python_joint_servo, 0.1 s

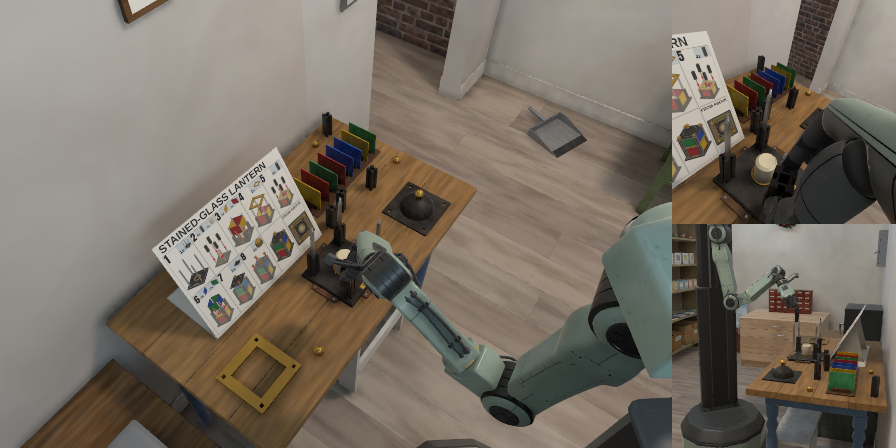R joints -57 4 125 -32 -98 72, 427 354 242, 14 36 -92, 93 -36 0, 8, tips 19 37 148, 21 74 149, 8 54 76, -13 51 68. Torso joints 747. Base. Camera -252 419 1285, 61 -3 -79, -5 -100 1
arm.servo_j([-0.994, 0.075, 2.186, -0.558, -1.711, 1.260])
arm.gripper.move(0.008)
arm.move_thumb(0.019, 0.037, 0.148)
arm.move_index(0.021, 0.074, 0.149)
arm.move_middle(0.008, 0.054, 0.076)
arm.move_ring(-0.013, 0.051, 0.068)
torso.move(0.747)
base.move(0.000, 0.000, 0.000)

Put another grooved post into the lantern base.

arm.servo_j([-0.963, 0.175, 2.220, -0.609, -1.849, 1.212])
arm.gripper.move(0.000)
arm.move_thumb(0.022, 0.051, 0.145)
arm.move_index(0.023, 0.061, 0.146)
arm.move_ring(-0.013, 0.052, 0.068)
